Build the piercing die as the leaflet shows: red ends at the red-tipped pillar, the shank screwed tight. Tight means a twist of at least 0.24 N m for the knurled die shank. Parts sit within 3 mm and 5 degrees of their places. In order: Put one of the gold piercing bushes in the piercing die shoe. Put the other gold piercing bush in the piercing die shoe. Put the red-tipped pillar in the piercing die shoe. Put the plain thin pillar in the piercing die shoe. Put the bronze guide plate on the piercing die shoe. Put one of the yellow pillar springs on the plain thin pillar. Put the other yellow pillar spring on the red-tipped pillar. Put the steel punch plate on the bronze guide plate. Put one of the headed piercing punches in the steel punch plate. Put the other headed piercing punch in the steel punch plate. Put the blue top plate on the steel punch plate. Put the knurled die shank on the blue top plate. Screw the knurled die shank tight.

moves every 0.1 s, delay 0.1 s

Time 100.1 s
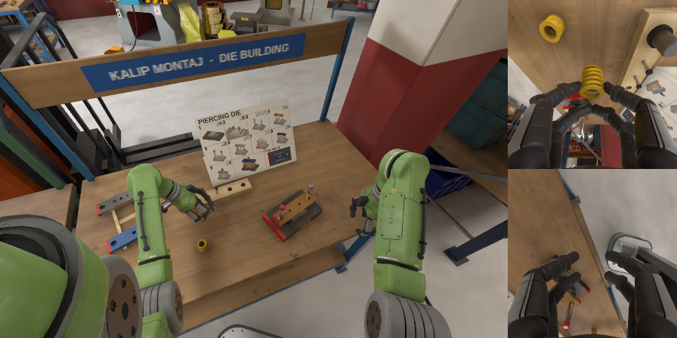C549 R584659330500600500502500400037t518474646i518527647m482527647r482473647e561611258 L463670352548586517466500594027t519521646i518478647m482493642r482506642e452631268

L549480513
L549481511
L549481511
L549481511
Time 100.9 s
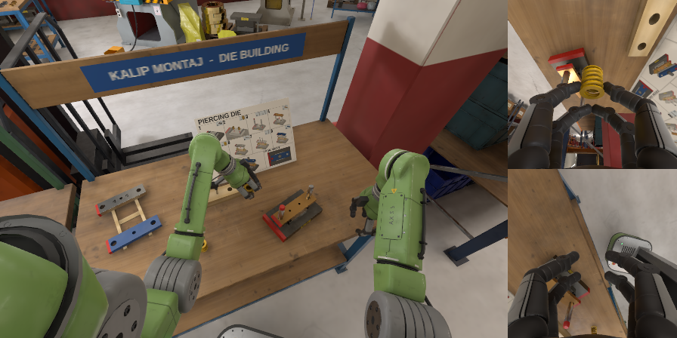C549 R584659330500600500502500400037t518474646i518527646m482527647r482473647e561611258 L503655363548586517466500594027t519521646i518478647m482493642r482506642e461626280

L551489510
L551492509
L552493508500500499500
L552496508
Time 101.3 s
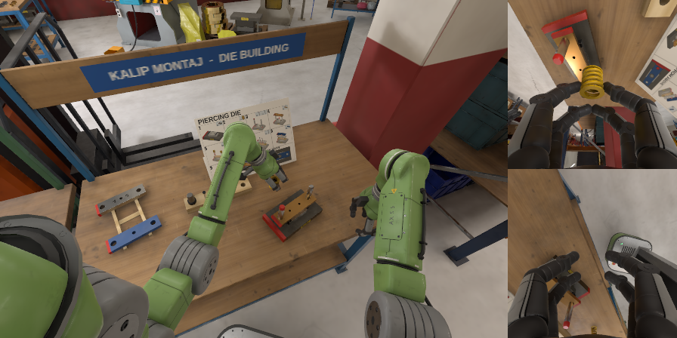C549 R584659330500600500502500400037t518474646i518527647m482527647r482473647e561611258 L525651368548586517466500594027t519521646i518478647m482493642r482506642e469622288

L552498508
L550500507
L546502507
L534509505501500499500
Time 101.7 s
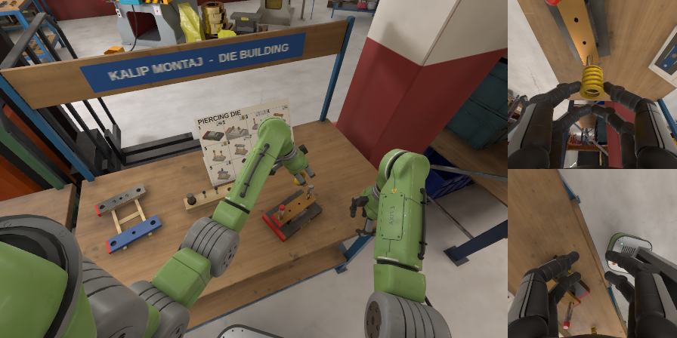C549 R584659330500600500502500400037t518474646i518527647m482527647r482473647e561611258 L547650371549586517466501594027t519521646i518478647m482493642r482506642e480617296

L519516503
L506517500
L500513500
hold
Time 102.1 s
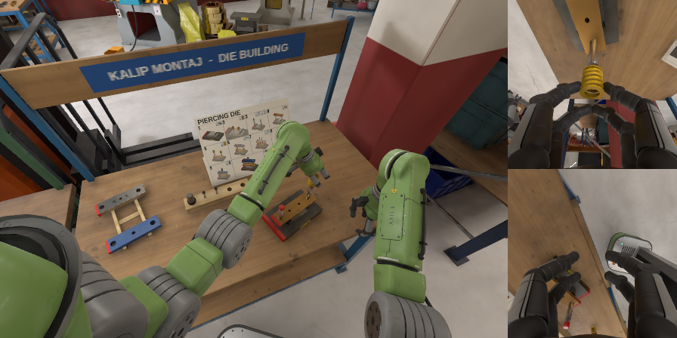C549 R583659330500600500502500400037t518474646i518527646m482527647r482473647e560611257 L557655373549585517466501594027t519521646i518478647m482493642r482506642e485616298

L498502499
hold
hold
hold
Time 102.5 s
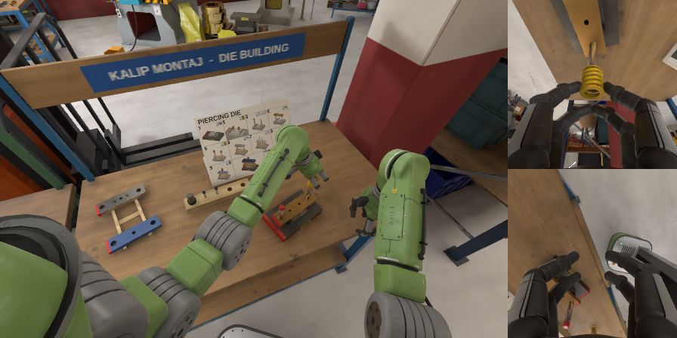C549 R584659330500600500502500400037t518474646i518527646m482527647r482473647e561611258 L557657373549585517466500594027t519521646i518478647m482493642r482506642e485617298

hold
L498498499
L497498499
hold
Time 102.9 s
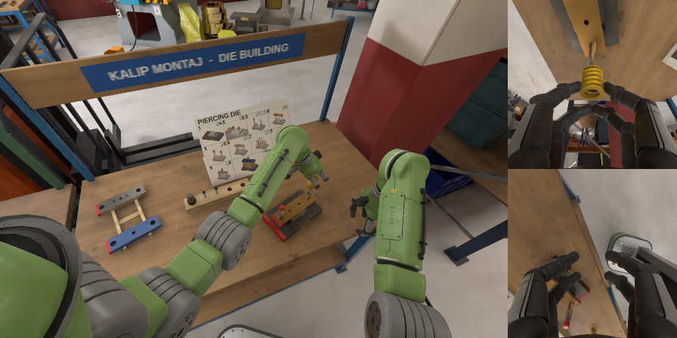C549 R584659330500600500502500400037t518474646i518527647m482527647r482473647e560611258 L557657373549585517466500594027t519521646i518478647m482493642r482506642e485617298

hold
hold
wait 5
L500502499
L500505499
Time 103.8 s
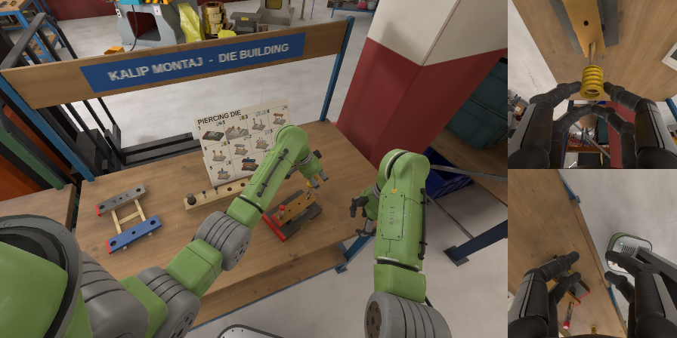C549 R584659330500600500502500400037t518474646i518527646m482527647r482473647e561611258 L557657373549585517466500594027t519521646i518478647m482493642r482506642e484617298

L502506499
L502505500
L501504499
L499504499
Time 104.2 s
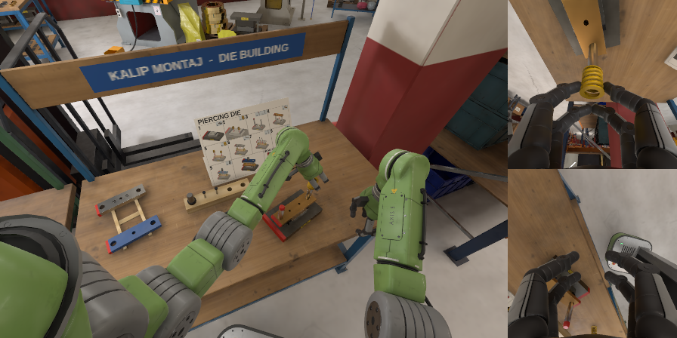C549 R584659330500600500502500400037t518474646i518527647m482527647r482473647e560611258 L558660373549585517466501594027t519521646i518478647m482493642r482506642e485618298

L498509498
L498515499
L498521499
L499523499
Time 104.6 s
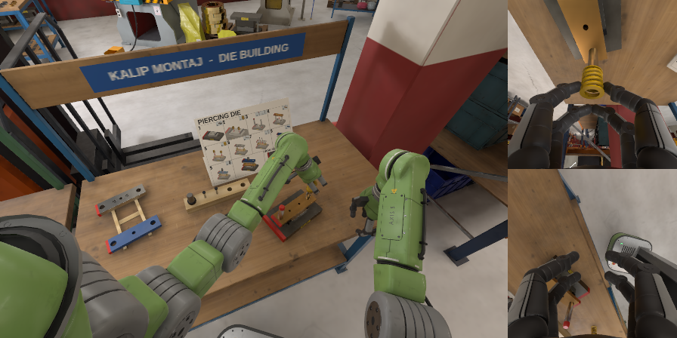C549 R584659330500600500502500400037t518474646i518527646m482527647r482473647e560611258 L558665373549585517466500594027t519521646i518478647m482493642r482506642e485619298

L499526499
L499525499t500490497i500514495m500502499r500498499
L499520499t500497499i500505499m500501500r500499500
L499515499501500500500t500501500i500499500m500499500r500501500
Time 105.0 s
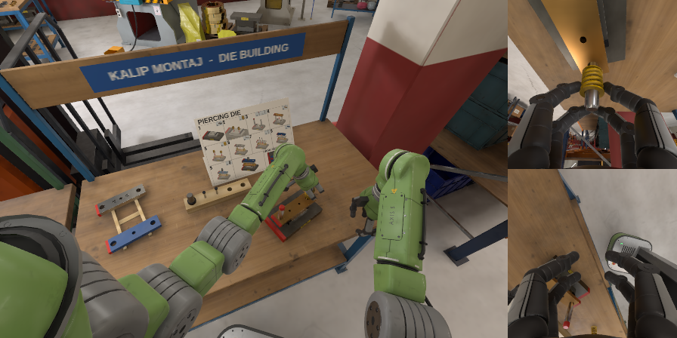C549 R584659330500600500502500400037t518474646i518527647m482527647r482473647e560611258 L558676373549585517466501594027t519521646i518478647m482493642r482506642e484622297

L499508498t500501500i500499500r500501500
L499502498t500502500i500498500m500498500r500502500
Lt500502500i500498500m500497500r500503500
Lt500506500i500495500m500491502r500509502
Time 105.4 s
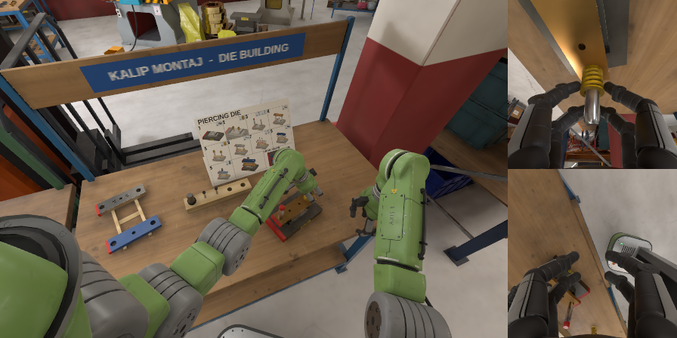C549 R584659330500600500502500400037t518474646i518527646m482527647r482473647e560611258 L558679373549585518467500594032t519524647i518476647m482492642r482508642e484623297

Lt500508500i500493500m500483504r500518504
Lt500505500i500495500m500482504r500518504
Lm500486503r500514503
Lm500492501r500508501
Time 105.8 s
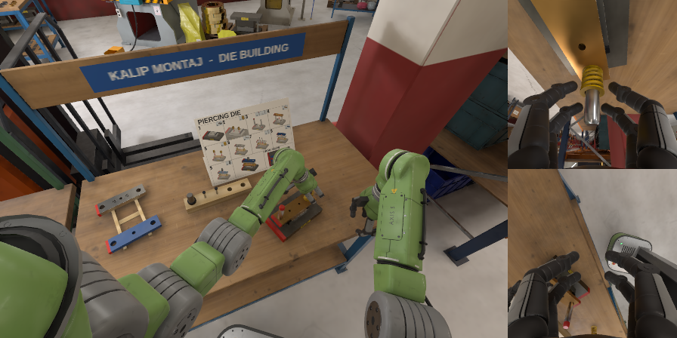C549 R584659330500600500502500400037t518474646i518527647m482527647r482473647e560611258 L558679373549585518466500594045t519531647i518470647m482475646r482524646e484623297

hold
Lm500498500r500503500
hold
Lm500499500
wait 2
L499490499
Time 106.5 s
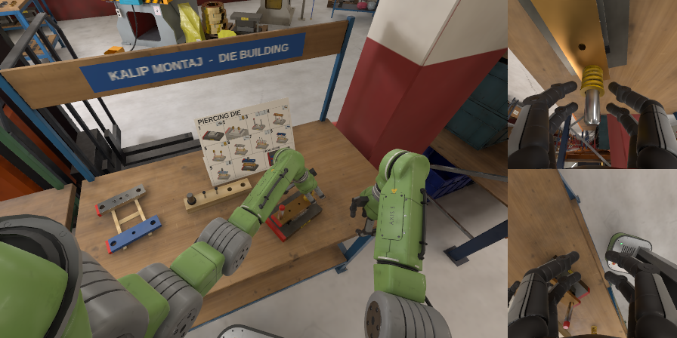C549 R584659330500600500502500400037t518474646i518527646m482527647r482473647e560611258 L558679373549585518466500594045t519531647i518469647m482469646r482531646e484623297

L499480499
L497469498500503501500
L494461497499506501500
L486456493499510502500
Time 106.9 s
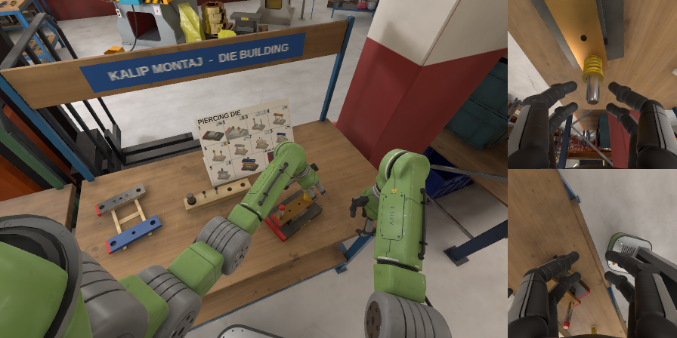C549 R584659330500600500502500400037t518474646i518527646m482527647r482473647e560611258 L557670373549586516469500595045t519531647i518469647m482469646r482531646e484621297

L476458488499512503500t500503500i500497500m500497500r500503500
L464469483499513504500
L455483479499513504500
L451498477499512503500
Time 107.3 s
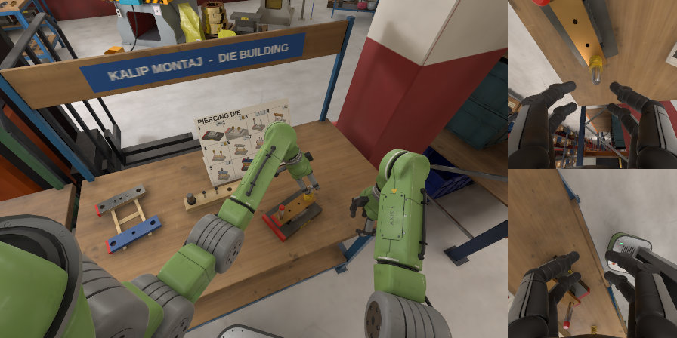C549 R583659330500600500502500400037t518474646i518527646m482527647r482473647e560611258 L546656367548588508484499599050t519533647i518467647m482467646r482533646e480618297

L450508477499511503500
L450513477499510503500
L450515477499510503500
L451516477499510503500
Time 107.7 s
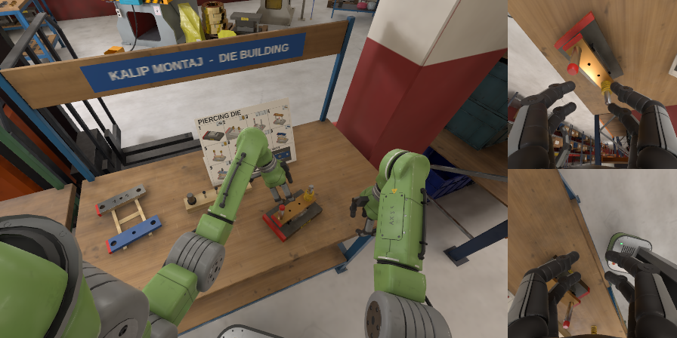C549 R584659330500600500502500400037t518474646i518527646m482527647r482473647e561611258 L526659358545589502499499600051t519534647i518467647m482467646r482534646e471622289

L451516476499509502500
L451515476499509502500
L450515476499510503500
L451515477500510503500
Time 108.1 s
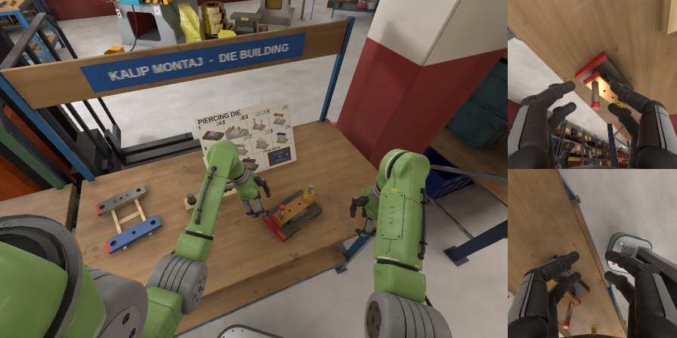C549 R584659330500600500502500400037t518474646i518527647m482527647r482473647e561611258 L506665349543590496512499599051t519534647i518467647m482467646r482534646e462626279

L451516476500509503500
L451516476500509503500
L450516476500509503500
L450516476500509503500
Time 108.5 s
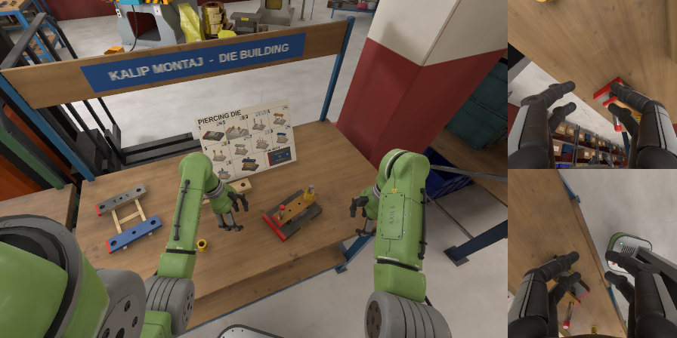C549 R584659330500600500502500400037t518474646i518527647m482527647r482473647e561611258 L486671339538592491524499597051t519534647i518467647m482467646r482534646e457628270

L451515477500509503500
L452515477500509503500
L455517478500509503500
L467520483500508502500
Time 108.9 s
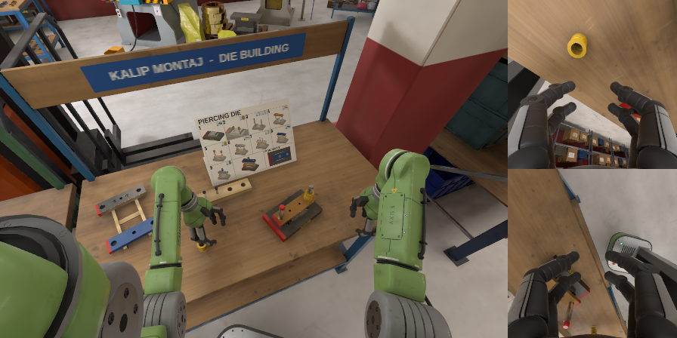C549 R584659330500600500502500400037t518474646i518527646m482527647r482473647e561611258 L465678330534593488536499593051t519534647i518467647m482467646r482534646e455630263

L480522489500506502500
L490519494500504502500
L497513498
L500507499
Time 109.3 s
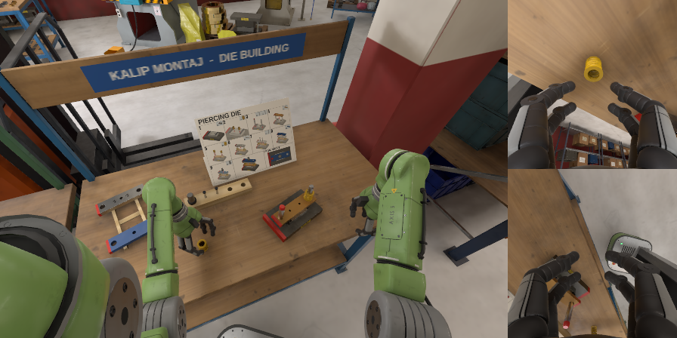C549 R584659330500600500502500400037t518474646i518527646m482527647r482473647e561611258 L458686327531594485543500590051t519534647i518467647m482467646r482534646e455633261

L500502499
hold
Le500504501
hold
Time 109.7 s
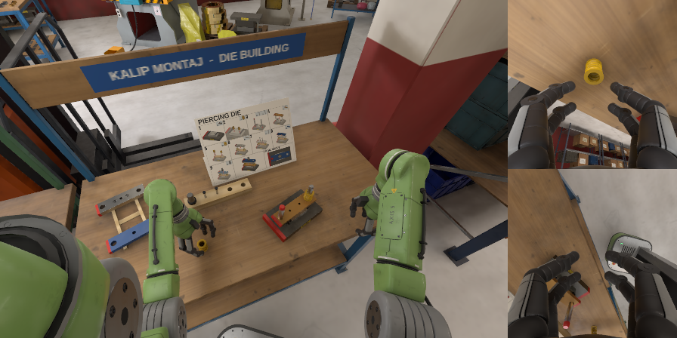C549 R584658330500600500502500400037t518474646i518527646m482527647r482473647e561611258 L458687327531594485543500590051t519534647i518467647m482467646r482534646e455634261

hold
L501505499
L501512499
L501516499
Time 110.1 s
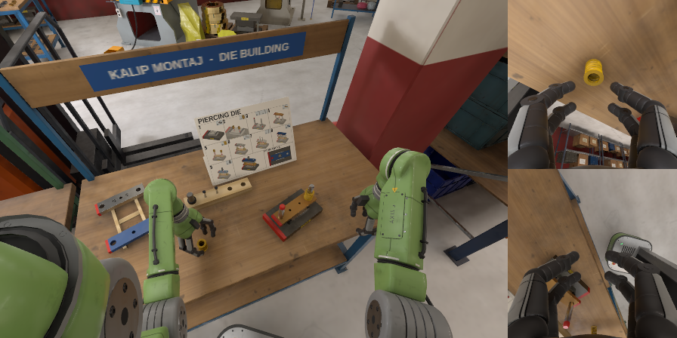C549 R584658330500600500502500400037t518474646i518527647m482527647r482473647e561611258 L458688327531594485543500590051t519534647i518467647m482467646r482534646e455635261

L501516499
L500514499
L500512499
hold
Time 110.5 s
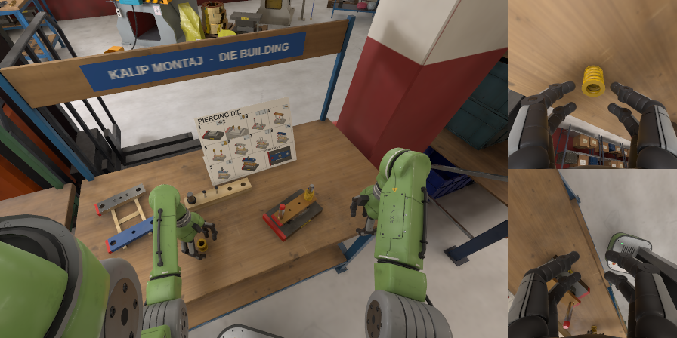C549 R584658330500600500502500400037t518474646i518527647m482527647r482473647e561611258 L458694327531594485543500590051t519534647i518467647m482467646r482534646e455638261

L500502499
hold
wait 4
L501499499
hold
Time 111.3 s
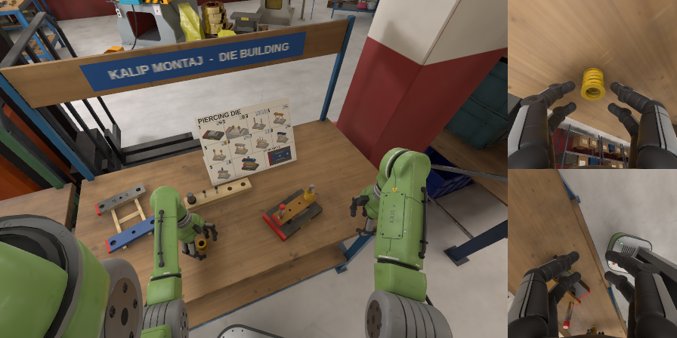C549 R584658330500600500502500400037t518474646i518527647m482527647r482473647e561611258 L458695327531594485543500590051t519534647i518467647m482467646r482534646e455638260

hold
L500500499
hold
Lt500494500i500506500m500505500r500495500
Lt500489500i500512500m500511500r500489500
Lt500488500i500513500m500512500r500488500
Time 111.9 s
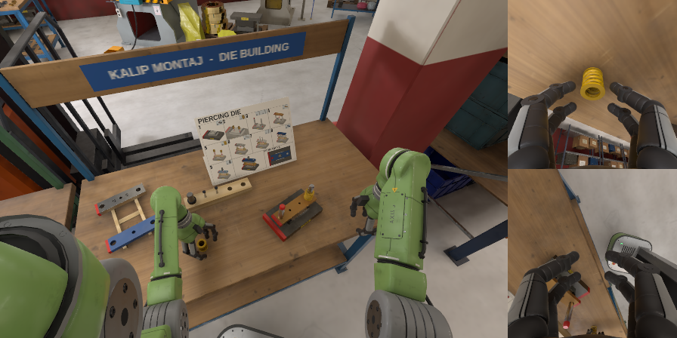C549 R584658330500600500502500400037t518474646i518527647m482527647r482473647e561611258 L458695327531594485543500590046t519531647i518469647m482468646r482532646e455638260

Lt500490500i500507500m500512500r500488500
Li500506499m500505500r500495500
Lt500500499i500501499m500504500r500496500
Lt500495498i500510497m500505498r500495498
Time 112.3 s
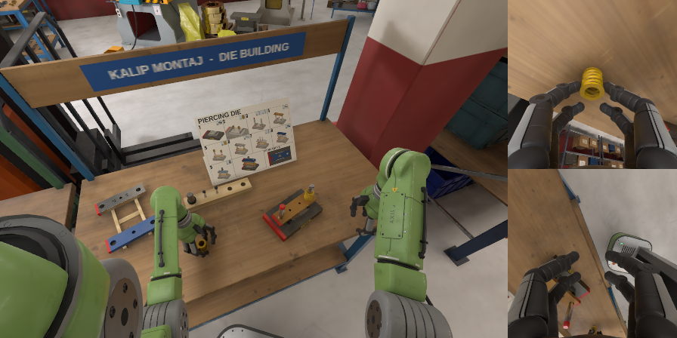C549 R584658330500600500502500400037t518474646i518527647m482527647r482473647e561611258 L458695327531594485543500590029t519522647i518477647m482480646r482520646e455638260

Lt500489496i500518494m500512495r500488495
Lt500484495i500523492m500517493r500483493
hold
L501494499t500484494m500508497r500492497
L502486500t500485495m500504499r500496499
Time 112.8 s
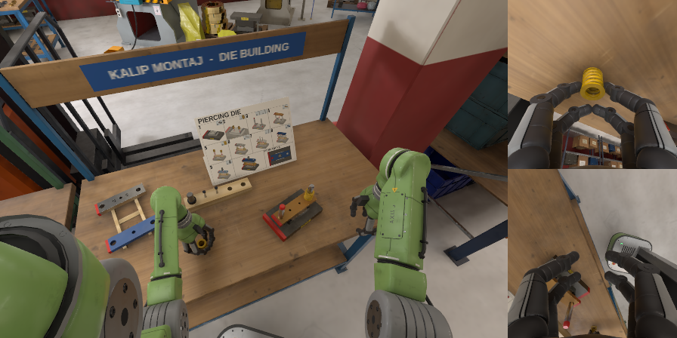C549 R584658330500600500502500400037t518474646i518527647m482527647r482473647e561611258 L458695327531594485543500590026t519521647i518479647m482494641r482506641e455638260

L510478502t500486496i500520493m500502500r500498500
L523473506t500487496
L535471510t499488496i500518494m500501500r500499500
L543472513t499489496i500516495m500499500r500501500
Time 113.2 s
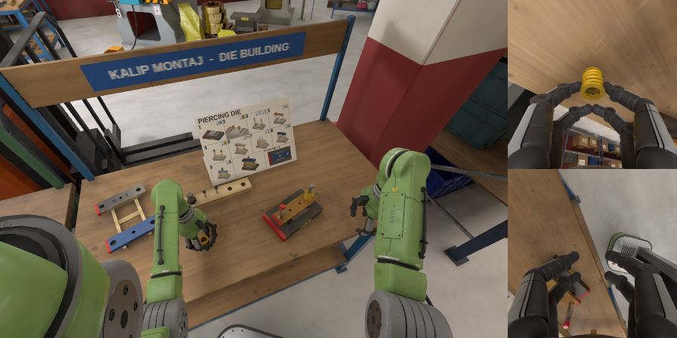C549 R584658330500600500502500400037t518474646i518527647m482527647r482473647e561611258 L463688328531594485543500590026t519521647i518479647m482493642r482507642e455635261

L547473514t500490497i500514496m500497501r500503501
L547474514t500491497i500513496m500496501r500504501
L547473514t500492497i500512496
L547473514m500497501r500503501
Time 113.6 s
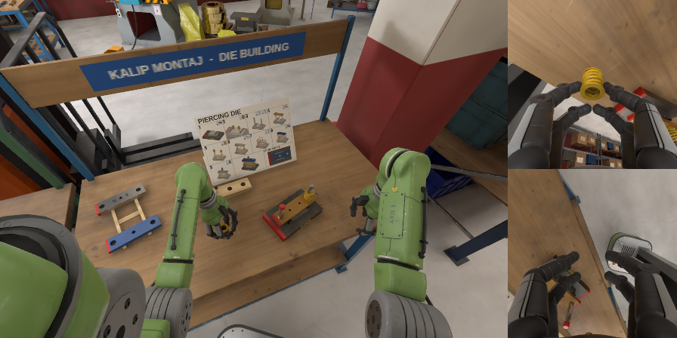C549 R584658330500600500502500400037t518474646i518527646m482527647r482473647e561611258 L482677334530594485543500590027t519521647i518478647m482491643r482509643e457630267

L547473514t500491497i500514496m500500501r500500501
L547473514t500489496i500517494m500503499r500497499
L547473514t500488496i500518494m500505498r500495498
L547473514
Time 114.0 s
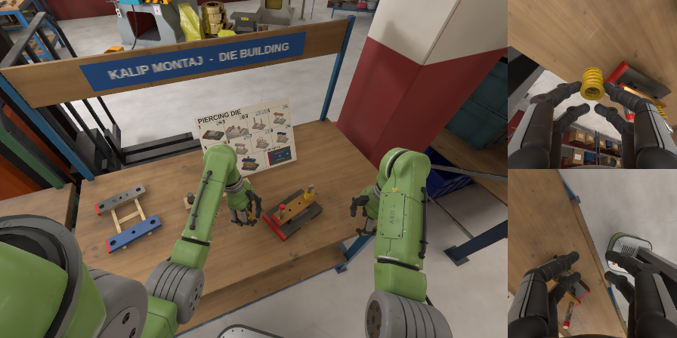C549 R584658330500600500502500400037t518474646i518527647m482527647r482473647e561611258 L501666340530594485543501590027t518521647i518478647m482490644r482510644e462624277

L546474514t500489496i500517494m500501499r500499499
L545474513i500516495m500499501r500501501
L539482511t500490497i500515495
L529495508m500499501r500501501
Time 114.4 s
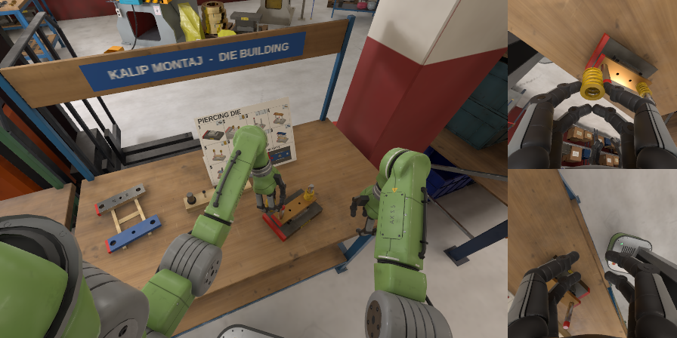C549 R584658330500600500502500400037t518474646i518527646m482527647r482473647e561611258 L521655346530594485543501590027t518521647i518478647m482492642r482508642e471617287

L516506505m500499500
L506510502i500514496r500501500
L500508500t500491497m500498500r500502500
L498504499i499513496
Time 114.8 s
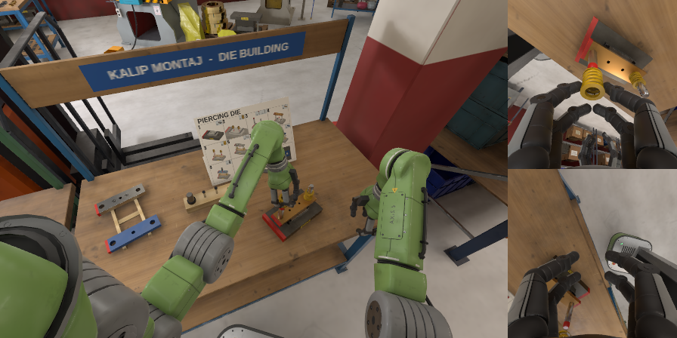C549 R583658330500600500502500400037t518474646i518527647m482527647r482473647e560611258 L529656348531594485543501590027t518521647i518478647m482491643r482509643e475616291

hold
Lt500490497i499515495m500501500r500499500
Lt500489496i499517494m500503499r500497499
Lt500488496i499518494m500504499r500496499
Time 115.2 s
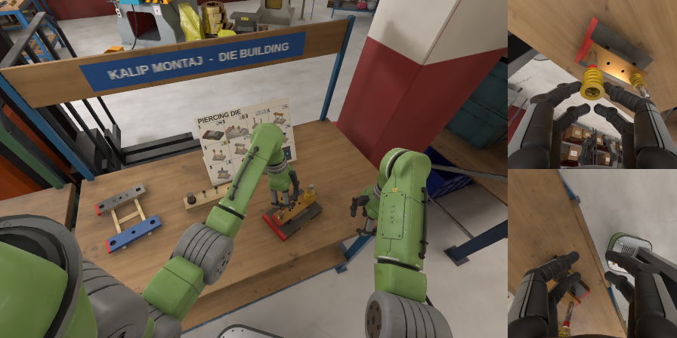C549 R584658330500600500502500400037t518474646i518527646m482527647r482473647e561611258 L529657349531594485543500590027t518521647i518478647m482490643r482510643e475617291

Li499517494
Li499516495m500501500r500499500
Lt500490496i499515495m500499500r500501500
Lt500491497i499514496m500498501r500502501
L498500499i499514496m500497501r500503501
L497503499i499514496m500498501r500502501
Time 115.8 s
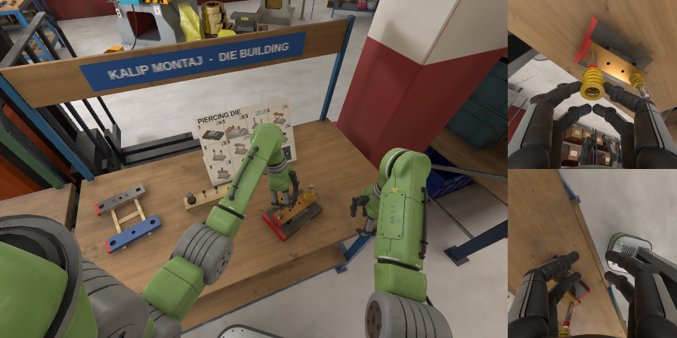C549 R584658330500600500502500400037t518474646i518527647m482527647r482473647e561611258 L529657349531594485543500590027t518521647i518478647m482492643r482509643e475617291

L497504498i499514495
L499505498t500490497i499515495
L501504498i499515495m500501500r500499500
L500504499
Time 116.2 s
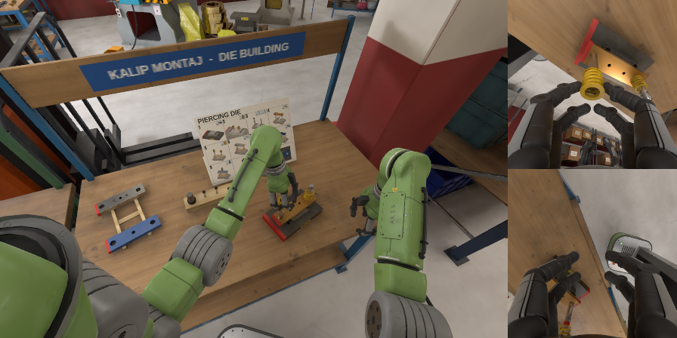C549 R584658330500600500502500400037t518474646i518527647m482527647r482473647e561611258 L529659348531594485543500590027t518521647i518478647m482490643r482510643e475618291

L499506499
L499512499i499514496
L499517499
L499522499t500491497i499513496m500499500r500501500
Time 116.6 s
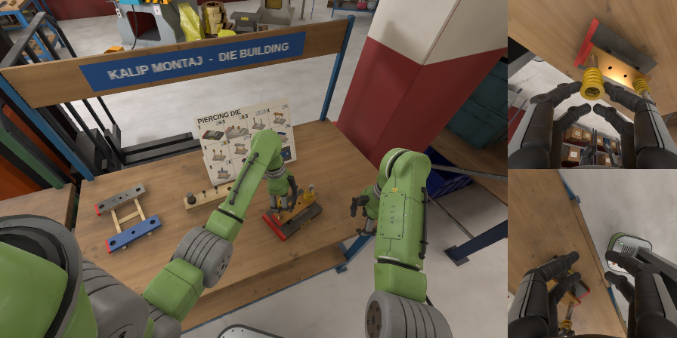C549 R584658330500600500502500400037t518474646i518527647m482527647r482473647e561611258 L529663348531594485543500590027t518521647i518478647m482491643r482509643e475620290

L499525499i499513496m500498500r500502500
L499526499t500492497i499513496
L499523499t500495499i499507498m500499500r500501500
L499519499t500499500i500501500m500501500r500499500
